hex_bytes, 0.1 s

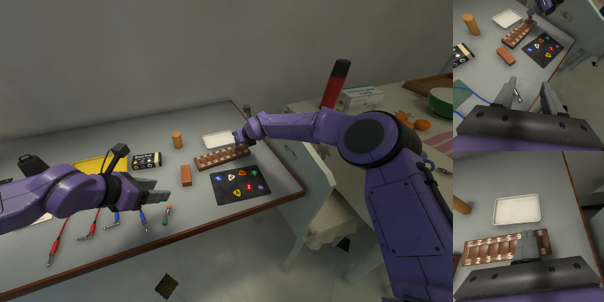R 48 513 646, -29 74 60, 90 0 43, 0. L -182 428 325, 48 70 53, 77 -4 -64, 50. Camera 590, 0 66 75, 100 0 0

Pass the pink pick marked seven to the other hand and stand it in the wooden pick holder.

7F87FF80D7EC7FF814FFA800800800800800800775
